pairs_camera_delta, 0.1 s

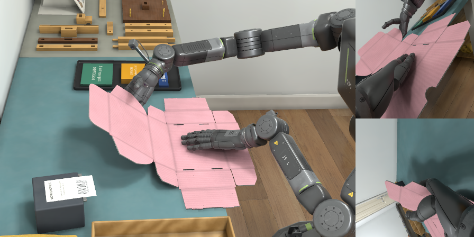R -140 -66 1598, -8 30 -95, -63 72 29, 57, tips 15 11 125, 21 83 125, 3 84 126, -12 84 122, -27 85 109. L 111 118 1624, -29 74 60, 88 46 -14, 33, tips 55 -104 74, 27 -146 94, 4 -157 98, -18 -147 95, -40 -124 85. Base. Camera 1722, 5 -83 -55

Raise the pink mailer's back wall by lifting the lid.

R: position x=+20 y=-16 z=-6 rotation rx=-1.3 ry=-8.7 rz=+3.8 grip=-1 thumb thumb_x=+0 thumb_y=+0 thumb_z=+0 index index_x=+0 index_y=-1 index_z=+0 middle middle_x=+0 middle_y=-1 middle_z=+0 ring ring_x=+0 ring_y=+0 ring_z=+0 little little_x=+0 little_y=+0 little_z=+0 | L: position x=+2 y=+8 z=+3 rotation rx=-0.9 ry=+1.4 rz=-2.5 grip=-16 thumb thumb_x=-1 thumb_y=+0 thumb_z=+0 index index_x=+0 index_y=+6 index_z=+7 middle middle_x=-1 middle_y=+11 middle_z=+11 ring ring_x=+0 ring_y=+6 ring_z=+7 little little_x=+0 little_y=-1 little_z=-1 | base forward=+0 left=+0 turn_left=+0.0
